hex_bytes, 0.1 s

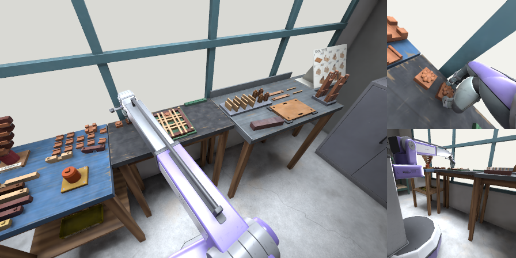R -409 635 780, 0 100 1, -55 -1 83, 25, tips 15 22 122, 24 62 123, 6 63 123, -8 30 72, -16 31 62. Base. Camera 1487, 0 68 73, 100 0 0

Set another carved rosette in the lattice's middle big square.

802801783800800800E2D7FE8107F78008008008008008008017FC7F2800800800800800800
